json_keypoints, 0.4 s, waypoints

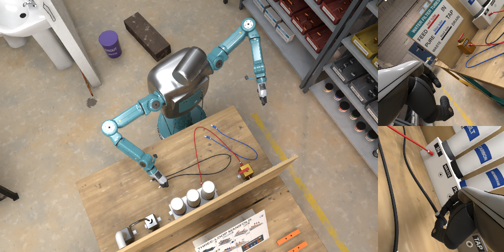R 490 -485 61, 20 -23 -95, 95 27 13, 2, tips 17 34 106, 18 57 108, 6 45 63. L 478 339 179, 36 -5 -93, -81 47 -34, 14, tips 18 -27 106, 17 -67 108, 6 -43 74. Base. Camera 909 -511 1897, -32 20 -93, 60 80 -3
{"right": {"points": [466.4, -457.5, 175.4, 479.8, -488.4, 59.7, 500.4, -482.5, 62.6], "thumb": [17.4, 34.3, 105.8], "index": [18.4, 57.4, 107.9], "middle": [6.5, 44.6, 62.6]}, "left": {"points": [434.7, 345.5, 290.6, 464.6, 347.4, 173.2, 491.9, 331.4, 184.8], "thumb": [17.7, -26.6, 105.9], "index": [17.2, -67.2, 108.1], "middle": [6.4, -43.3, 73.7]}, "base": [0.0, 0.0, 0.000]}

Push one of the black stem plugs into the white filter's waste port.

{"right": {"points": [466.7, -426.1, 181.3, 495.6, -441.1, 65.3, 510.3, -428.1, 69.0], "thumb": [17.7, 39.6, 103.3], "index": [19.5, 51.0, 104.5], "middle": [6.5, 43.9, 63.1]}, "left": {"points": [434.7, 345.4, 290.5, 464.5, 347.3, 173.1, 491.9, 331.3, 184.7], "thumb": [17.5, -26.5, 106.4], "index": [17.2, -66.6, 107.8], "middle": [6.3, -43.3, 73.1]}, "base": [0.0, 0.1, 0.000]}
